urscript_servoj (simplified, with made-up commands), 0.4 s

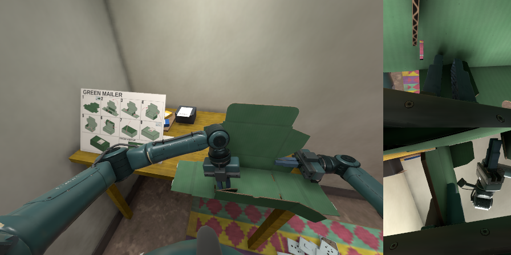R joints 29 51 -26 66 138 -88 85, 481 -297 841, 10 99 -13, -100 10 -1, 3. L joints 64 7 -72 91 79 -93 71, 367 -83 807, -22 -23 -95, -13 -96 26, 14. Torso joints 299. Base. Camera 116 9 1243, 81 8 -58, 10 -100 0
right: servoj([0.5146, 0.8895, -0.4519, 1.1436, 2.4167, -1.5314, 1.4769])
right: rq_move(249)
left: servoj([1.1173, 0.1196, -1.2649, 1.5952, 1.3823, -1.6212, 1.2328])
left: rq_move(223)
set_torso([0.299])
set_base([0.000, 0.000, 0.0000])

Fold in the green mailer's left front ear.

right: servoj([0.5119, 0.8864, -0.4545, 1.1391, 2.4135, -1.5307, 1.4743])
right: rq_move(255)
left: servoj([1.1504, 0.2700, -1.2332, 1.6180, 1.4007, -1.6129, 1.0993])
left: rq_move(104)
set_base([0.000, 0.000, -0.0001])
